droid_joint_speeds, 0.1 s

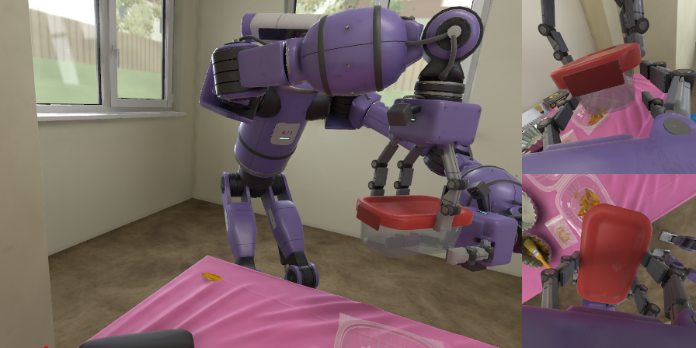R joints 119 47 -65 67 88 -101 -42, 720 -67 204, 0 -1 -100, -100 1 0, 96. L joints 90 47 -60 59 -10 61 -109, 721 -42 149, 0 -100 0, -100 0 -8, 110. Torso joints 317. Camera 1087 -468 356, -91 35 -23, 34 94 8

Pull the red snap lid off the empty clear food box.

[0.00, 0.00, 0.00, 0.00, 0.00, 0.00, 0.00, 0.34, 0.00, 0.00, 0.00, -0.01, 0.00, 0.01, 0.00, 0.45, 0.000]
